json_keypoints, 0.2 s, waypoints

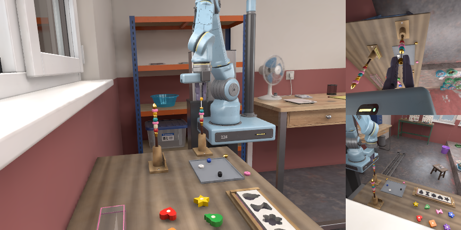R 384 -202 217, 0 0 -100, -13 99 0, 11. Camera 1278 -432 330, -97 13 -19, 14 99 -4
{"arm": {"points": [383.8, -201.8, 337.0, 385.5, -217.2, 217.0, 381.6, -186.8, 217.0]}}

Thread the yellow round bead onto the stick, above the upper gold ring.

{"arm": {"points": [382.9, -201.2, 328.0, 383.9, -211.4, 208.0, 381.4, -191.5, 208.0]}}
